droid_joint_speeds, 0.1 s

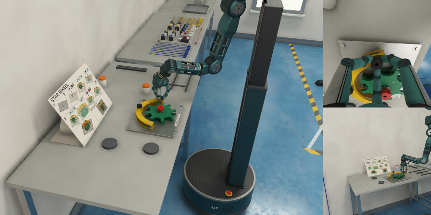R joints -34 7 97 -35 -84 -122, 427 155 70, 0 0 -100, -89 46 0, 23, tips 0 -20 152, 16 9 152, -17 10 152. Torso joints 820. Base. Camera 70 1688 1053, 18 -81 -56, -97 -23 2

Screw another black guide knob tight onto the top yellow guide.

[0.00, 0.00, 0.00, 0.00, 0.00, 0.00, 0.94, 0.000, 0.000, 0.000, 0.000, 0.000, 0.000, 0.000, 0.000, 0.000, 0.000, 0.000, 0.000, 0.00]
